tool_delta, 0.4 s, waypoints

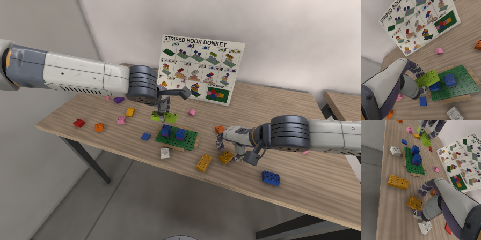R 170 449 278, 0 100 0, -61 0 80, 48, tips 15 15 124, 24 78 125, 6 78 125, -10 40 66, -21 39 60. L -62 378 396, -1 100 0, -13 0 -99, 26, tips 15 -25 124, 24 -65 126, 6 -66 125, -10 -42 56, -22 -42 51. Base. Head -2 46. Camera 1241, 0 71 70, 100 0 0

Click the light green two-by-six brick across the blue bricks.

R500500499500500500501t500500500i500500500m500500500r500500500l500500500 L535508529499501522486t504469489i498517495m499514494r500500500l500500500 B500500500
